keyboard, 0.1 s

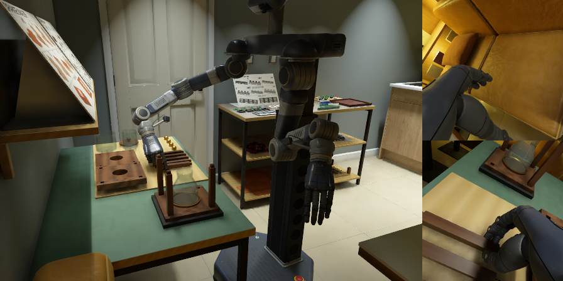R -210 514 1200, 21 97 9, 36 1 -93, 13, tips 15 32 124, 24 60 125, 7 60 125, -10 41 58, -22 40 52. L 290 460 762, 0 100 0, 32 0 95, 96, tips 15 12 123, 21 -106 124, 4 -106 125, -13 -107 122, -28 -104 102. Base. Camera 547, 0 32 95, 100 0 0

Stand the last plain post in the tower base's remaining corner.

R> d4 r15 s3 k1 j2 x13
